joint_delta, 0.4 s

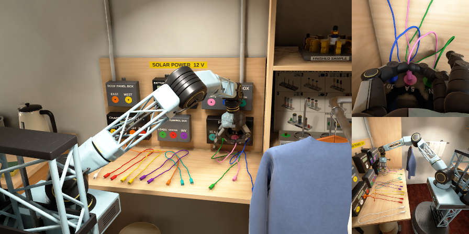R joints 56 55 49 74 -44 62 -104, 796 -418 99, 12 -4 -99, -16 99 -6, 0, tips 0 -16 158, 30 97 175, 0 4 161, -30 98 175. Torso joints 460. Base. Camera -754 -720 836, 87 34 -35, 35 -94 -5

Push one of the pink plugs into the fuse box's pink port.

R504495503515498478504500t500506496i500511494m500490493r500511494 B500500500
